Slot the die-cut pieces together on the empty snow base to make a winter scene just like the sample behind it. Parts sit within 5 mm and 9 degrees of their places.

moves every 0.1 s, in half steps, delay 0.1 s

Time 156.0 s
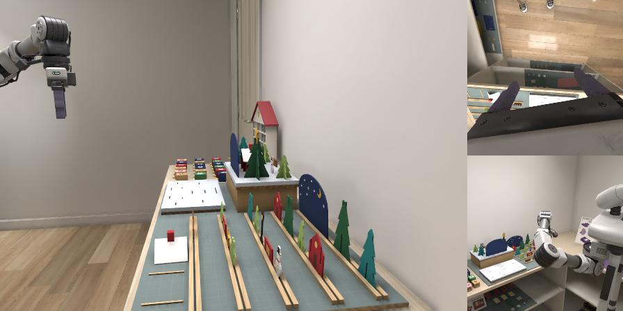C510 R379513479500600499457501590110e304474528

hold
B503499498
B511497494
B523494487
B535491480
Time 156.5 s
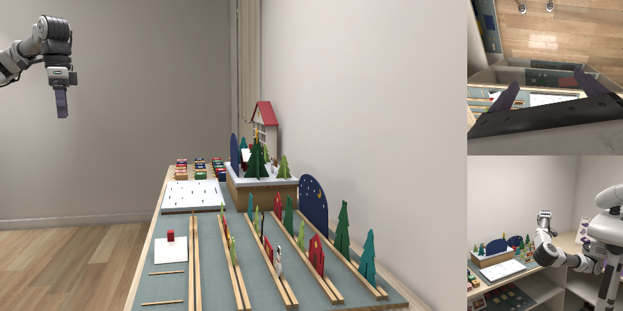C510 R381513478500600500458501591110e307474527

B545487474
B553484469
B559482466
B564481463
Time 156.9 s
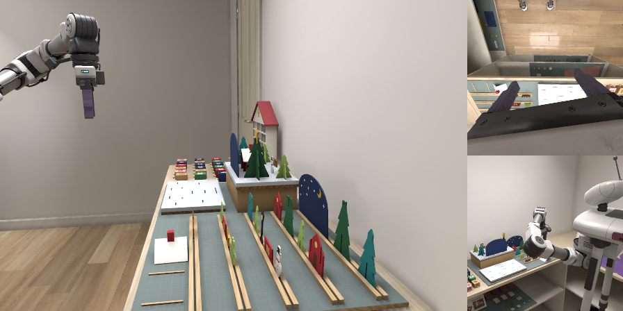C510 R401513472500600499464501593110e331474526

B567481461
B567481461
B565481462
B561482465
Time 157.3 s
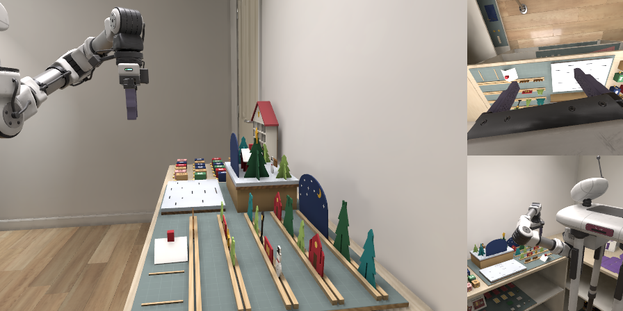C510 R439513458500600499475500597110e371474521

B555484468
B546486472
B537489478
B527492484
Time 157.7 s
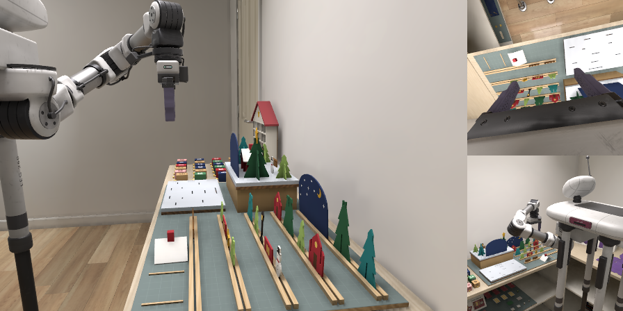C510 R464513445500600500484500599110e404474514

B515496491
hold
hold
hold
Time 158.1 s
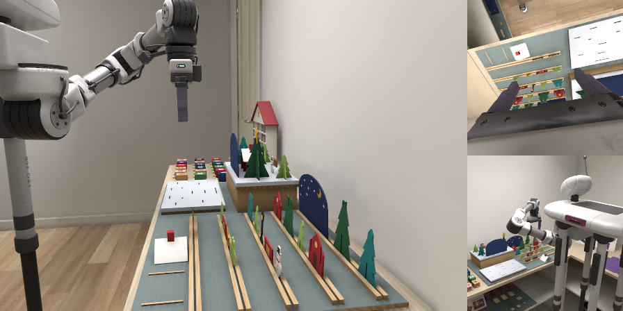C510 R470514441500600500486500599110e414474510

hold
hold
hold
hold
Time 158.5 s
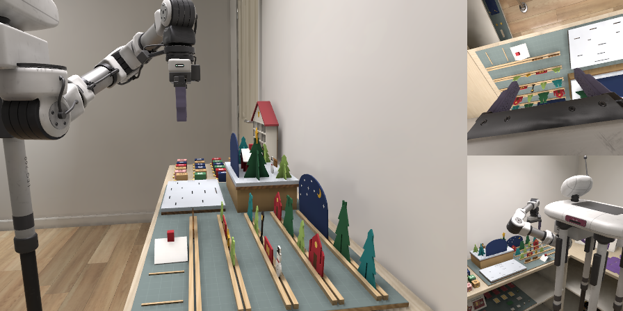C510 R469513441500600499486501599110e414474510

R508488502500496500500
R520480506500492500500
R536484510500480500500
R550500514500470500460
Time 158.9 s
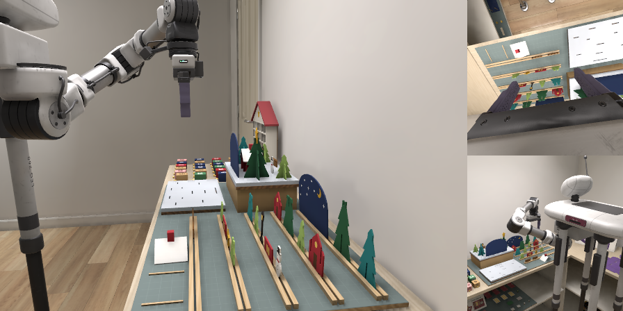C510 R472511442500600499482501598110e414473510

R556512516500464500460
R554518518500462500460
R548518516500462500500e522502494
R544520512500462498500e528518498
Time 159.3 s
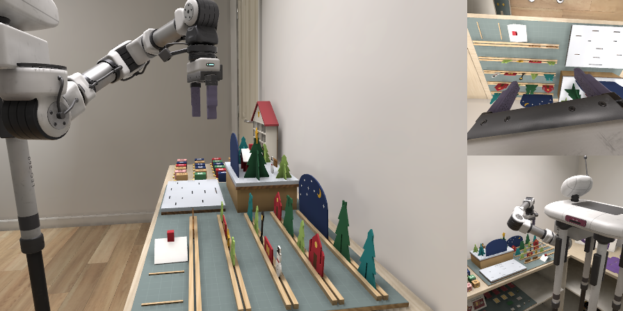C510 R483513445499600499458500591105e418471507

R542522512500462498460e526516498
R542522512502462500460
R540520512502462500460
R538520510500462498460
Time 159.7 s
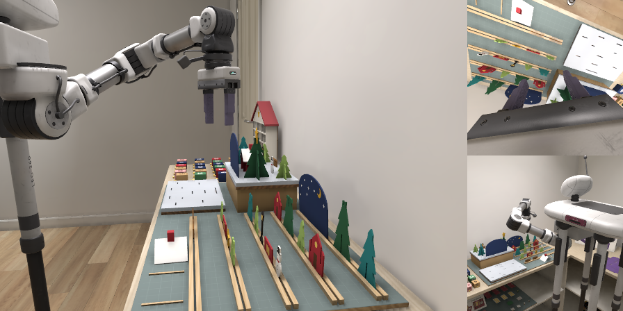C510 R492517447499600500435500576067e423473506

R538520512500462498465e522514496
R538520512500462500500e528528500
R540522512500462500500e528524498
R540522512500462500500
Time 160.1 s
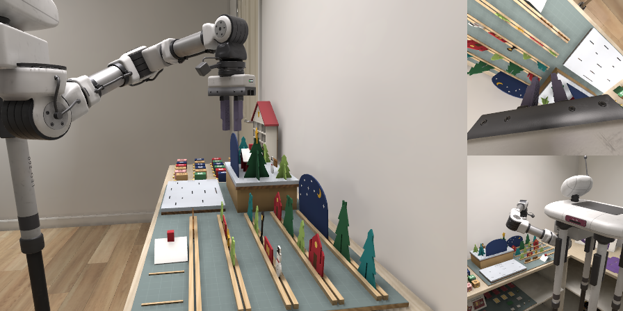C510 R500521450500600500417500555024e428475505

R538522510500462498500
R540522512500462498500
R542524512500462500500
R542526512500462500500
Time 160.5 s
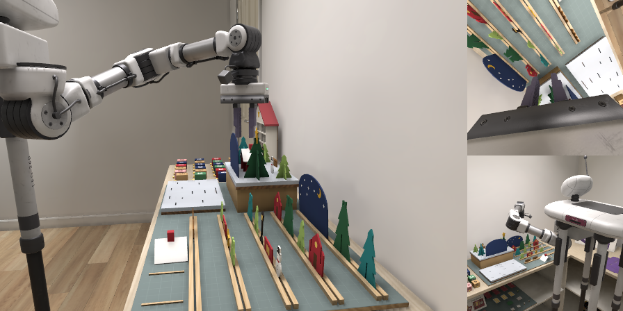C510 R507526452500600499406500534024e433476503

R544530512502462500500
R548534514502462498500
R554542516500462498500
R558552518500464500500
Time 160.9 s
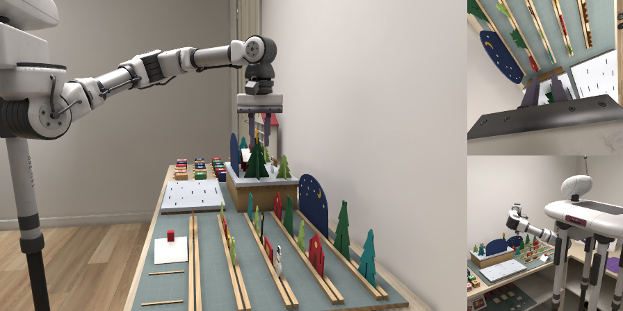C510 R518533455500600500400500504024e438478501

R554566516500474500500
R544576512500484500500
R526574508
R510562502
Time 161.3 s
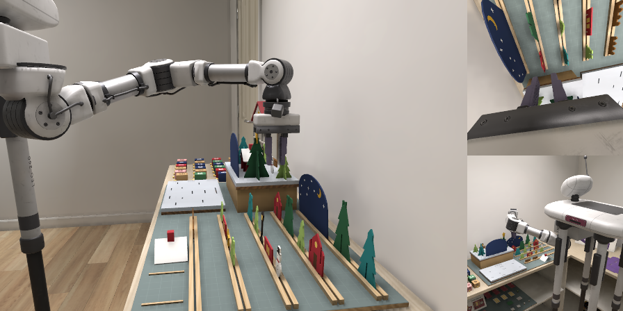C510 R528546458499600500401499487024e446484498

R500544500500500498500
R498528500
R500516500
R500510500
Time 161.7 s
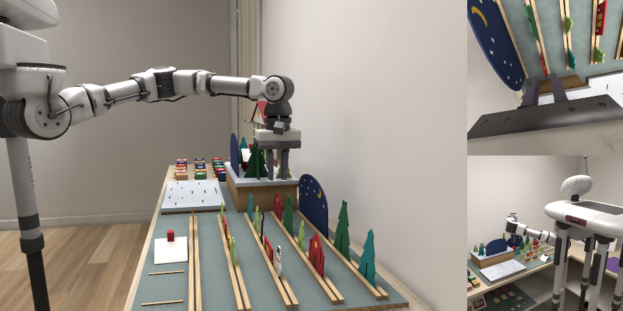C510 R528555458500600500401500486024e447489498

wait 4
R500500500
hold
hold
R500516498
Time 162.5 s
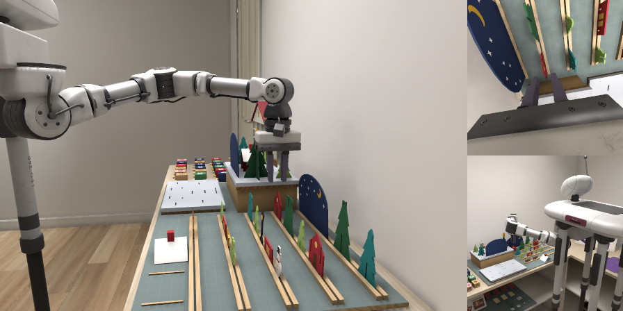C510 R528556458500600500401500486024e447490498

R502530496
R502538496
R502538496
R500544496
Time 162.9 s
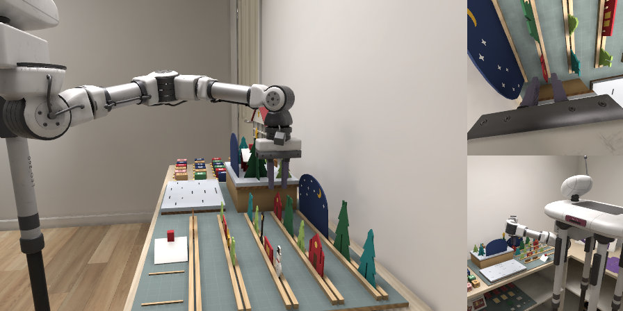C510 R529561457500600500401500486024e448492498

R500546498
R502534500
R500518500
hold
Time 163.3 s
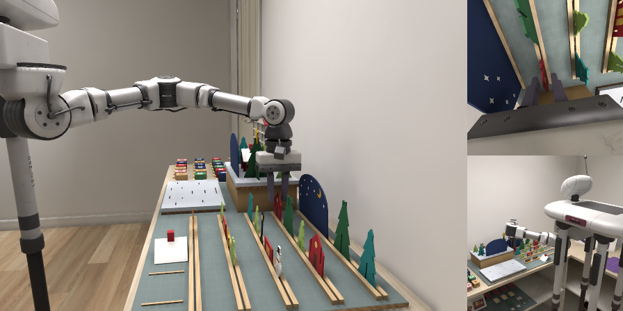C510 R529569457500600500401500486024e449496498

hold
hold
R500500500500500500476
hold
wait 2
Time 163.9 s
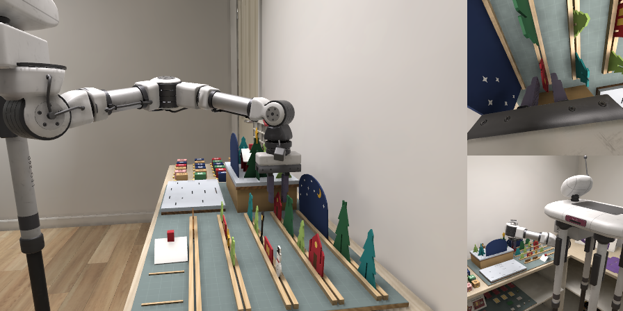C510 R529570457500600500401500486019e449497499

hold
hold
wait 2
R500484500
R500466500
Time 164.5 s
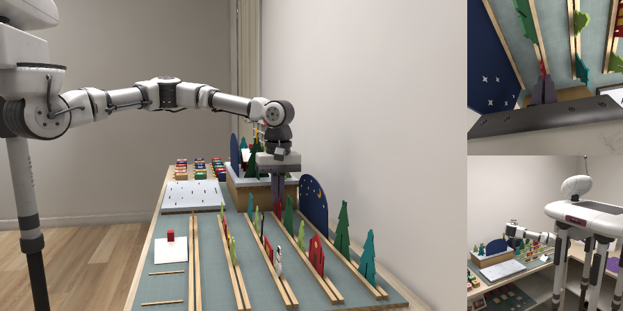C510 R529570457500600500401500486002e449497499

R496440502
R486422502
R468412506
R448414516
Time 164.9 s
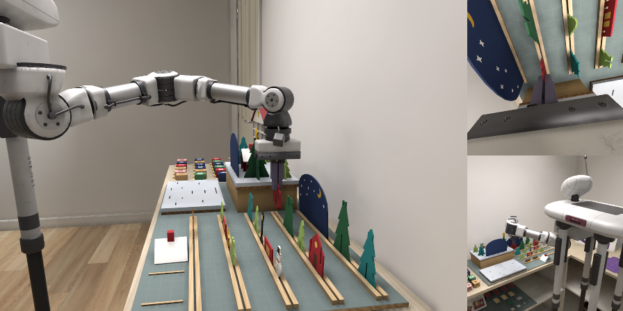C510 R528559457500600500401500487002e447491499

R428430531
R416448543
R412468557
R415482567
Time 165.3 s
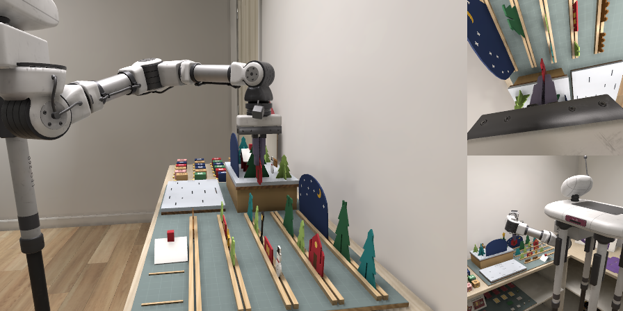C510 R516545461501600500401501487002e434482505

R419496575
R423504581
R427506583
R431508587
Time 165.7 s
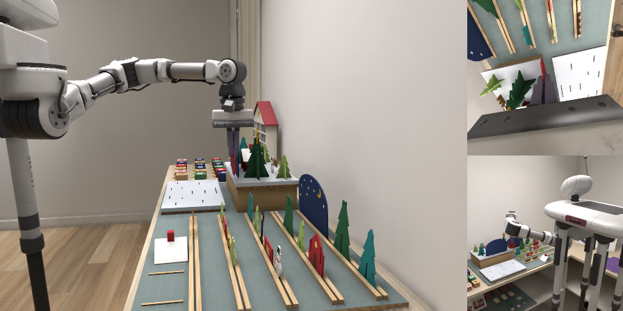C510 R497542477501600500401500487002e414481513

R433514589
R437518589
R443528584
R449536578
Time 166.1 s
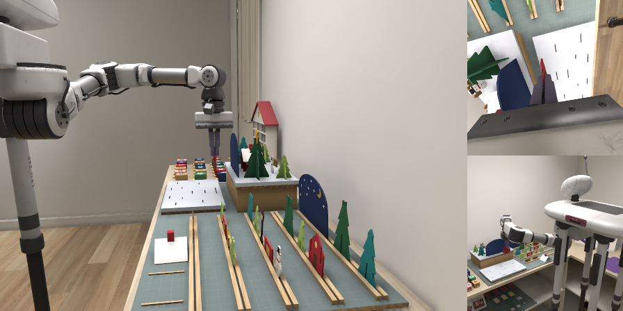C510 R485544493500600500401500487002e395484517

R462548558
R476552538
R490548516
R498536506
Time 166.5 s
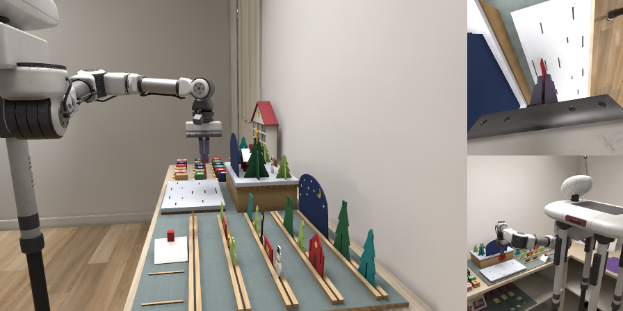C510 R475554508500600500401500487002e385489518

R500524500
R500514500
R500508498
R500506500
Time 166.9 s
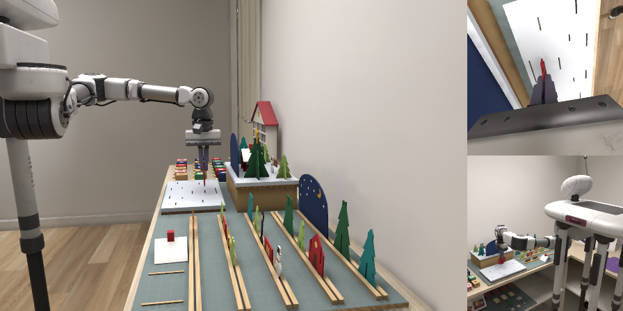C510 R475559509500600500401500487002e385492519

hold
hold
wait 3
R502502500
R502506500
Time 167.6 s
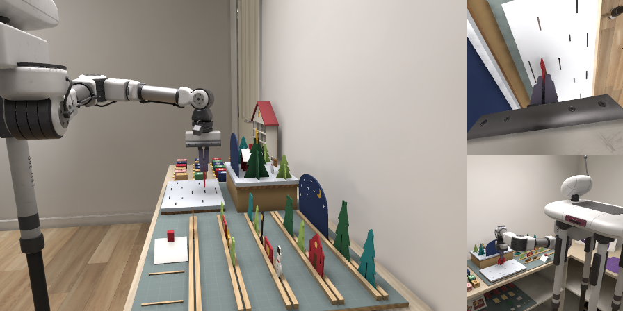C510 R475560509500600500401500486002e385492519

R502510500
R500512500
R500512500
R500512500
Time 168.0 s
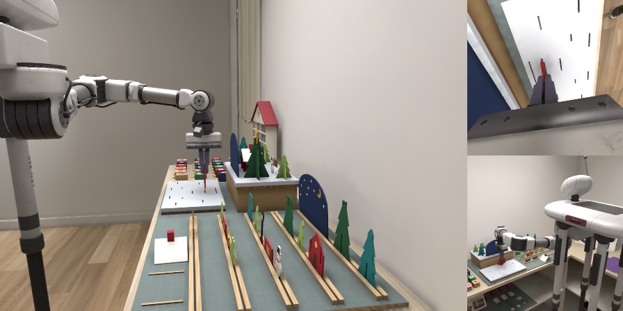C510 R475562509500600500401500486002e386493519

R500510500
R500508500
R500508500
R500506500
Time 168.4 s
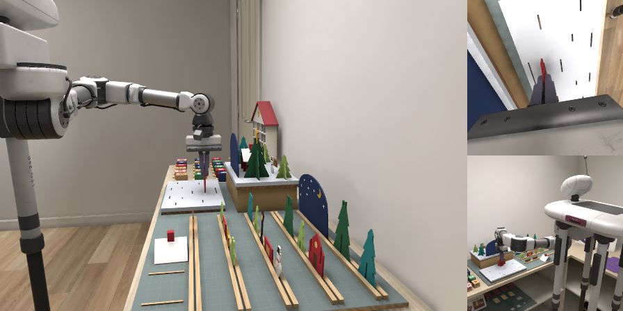C510 R475564509500600500401500486002e386494519

R500506500
R500506500
R500508500
R500506500
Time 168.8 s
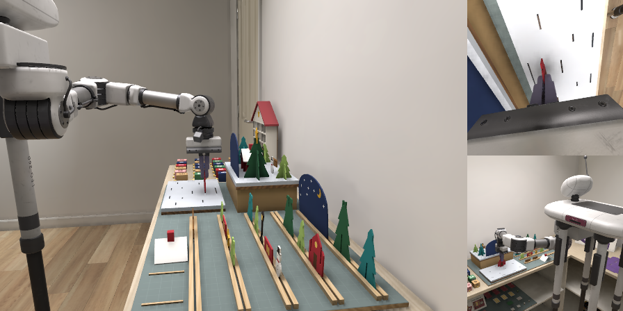C510 R475565509500600500401500486002e386495519

R500506500
R500506500
R500508500
hold
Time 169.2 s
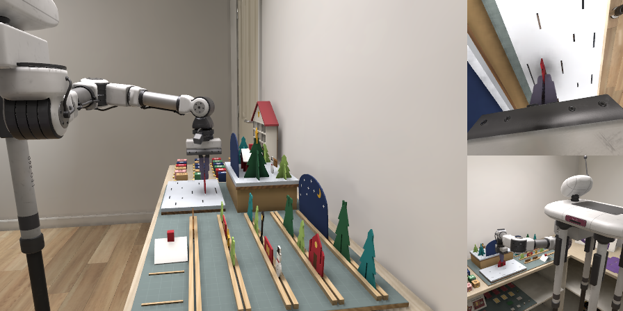C510 R475567509500600500401500486002e386496519

hold
hold
R500500500500500500522
hold
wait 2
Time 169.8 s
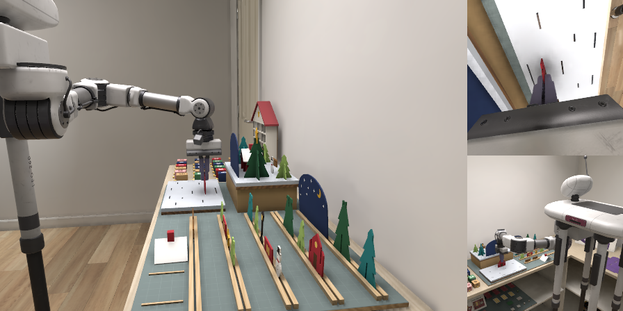C510 R475567509500600500401500486003e386496519

hold
hold
hold
hold
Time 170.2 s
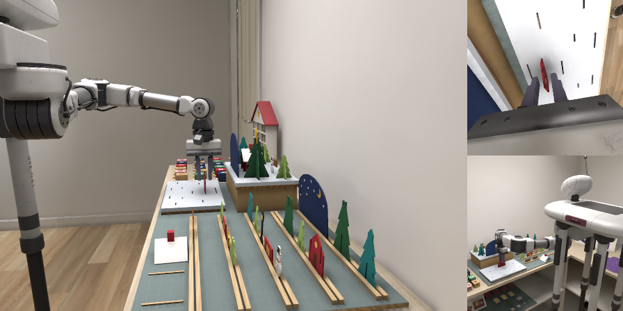C510 R475567509500600500401500486024e386496519

hold
hold
R500498500
R500484500
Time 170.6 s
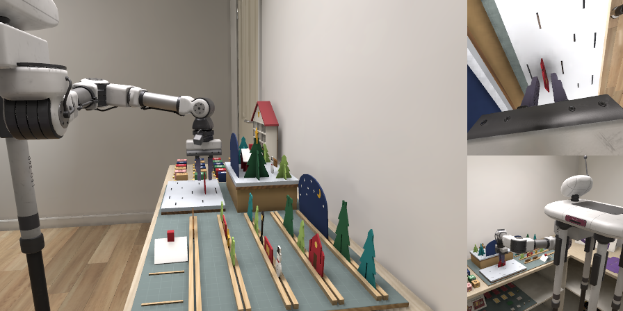C510 R475567509500600500401500486024e386496519

R500466500
R502446498
R506432490
R518434468
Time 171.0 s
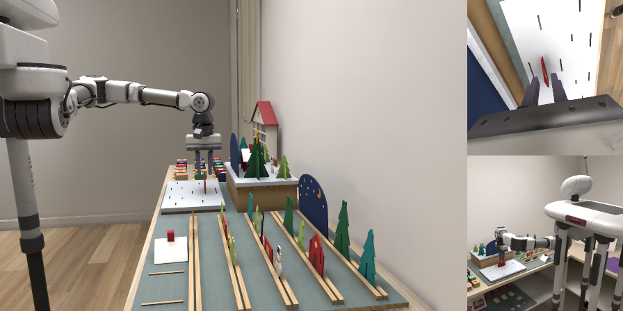C510 R475563509500600500401500487024e386493519

R532446442
R543464420
R549478408
R551488402
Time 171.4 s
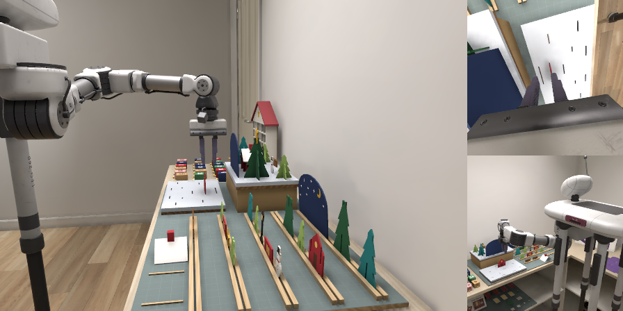C510 R481550498500600500401500487024e393486518

R551494400
R553498400
R553500400
R553498402
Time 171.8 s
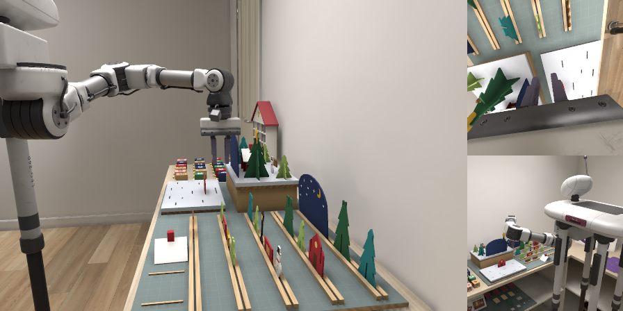C510 R492548478500600500401500487024e409484515

R551498402
R551498402
R553500400
R553500400
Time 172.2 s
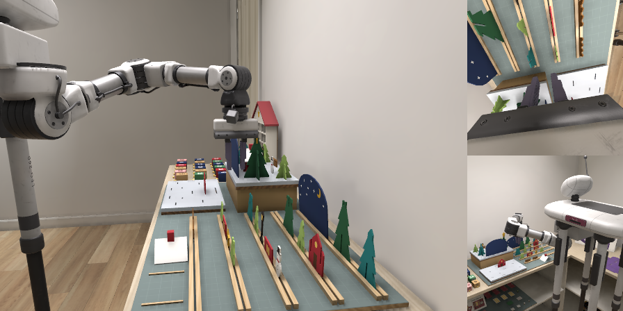C510 R501548460500600500401500487024e428482508

R553498402
R551498402
R551498400
R553500400
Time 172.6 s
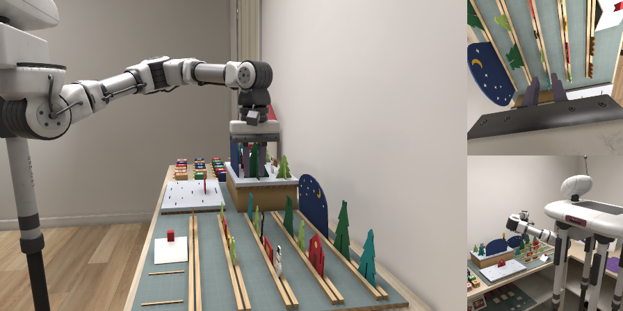C510 R513547437500600500401500486024e446482497

R553500402
R553500402
R551498400
R551502400
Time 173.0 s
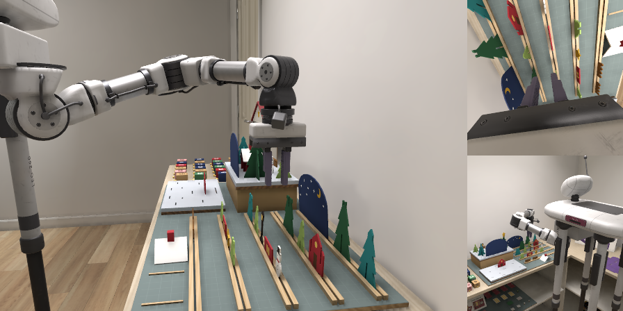C510 R524547416499600500401499487024e461484481

R551508404
R547520412
R539532426
R526542454
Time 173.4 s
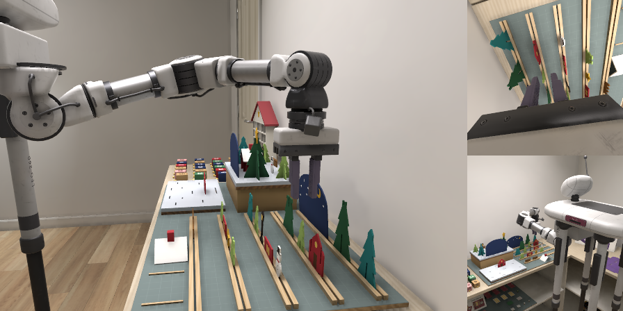C510 R534549396499600500401499486024e473487463

R514548478
R504540494
R502530498
R500516500
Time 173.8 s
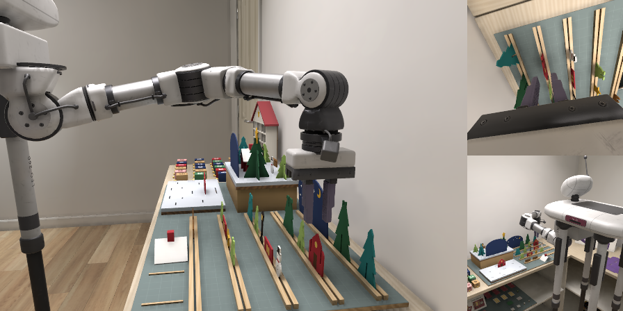C510 R538557390499600500401499486024e476492456

R500510502
hold
R500502500
hold
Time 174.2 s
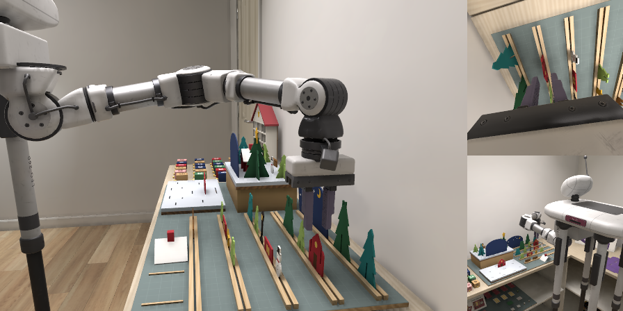C510 R538560390500600500401500486024e476494456

hold
R500512500
R498526500498502500500
R498540500
R500544500
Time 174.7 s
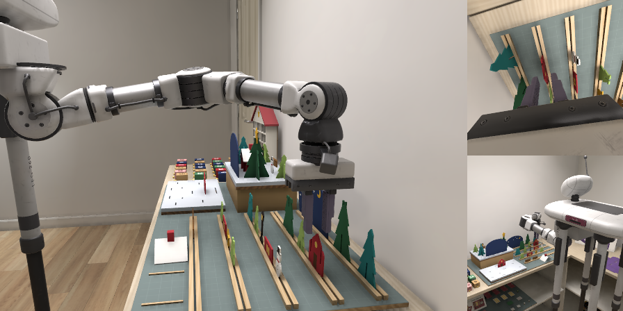C510 R537563389500600499401500487024e477495456

R500534498
R500518498
R500506502
hold
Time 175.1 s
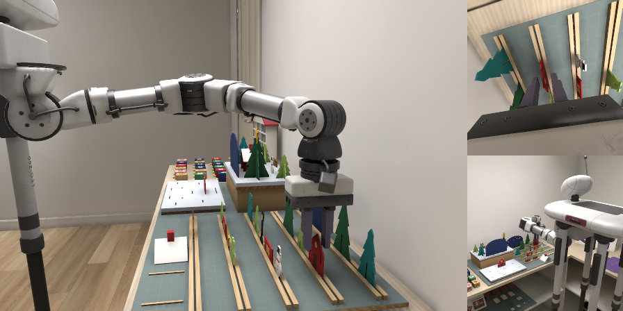C510 R537569389500600499401500487024e477498457

R500500500500500500476
hold
hold
hold
